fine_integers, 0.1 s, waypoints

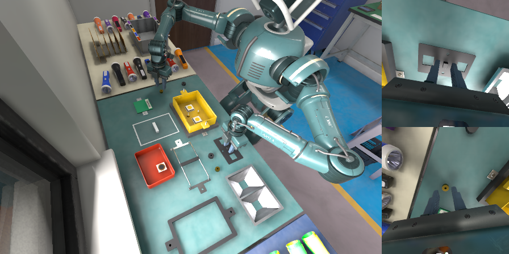R 459 -214 49, 0 -1 -100, -62 78 0, 30. L 320 236 19, 0 1 -100, 1 100 1, 27. Base. Camera 677 506 690, -30 -52 -80, -90 44 5
45862,-21426,4941,10362,-29592,92,3045,32034,23647,1873,177,31404,133,2744,0,0,0

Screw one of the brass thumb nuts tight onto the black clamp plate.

45867,-21425,4945,10361,-29593,89,3045,32058,23621,1925,30,31415,34,44,57,75,-8
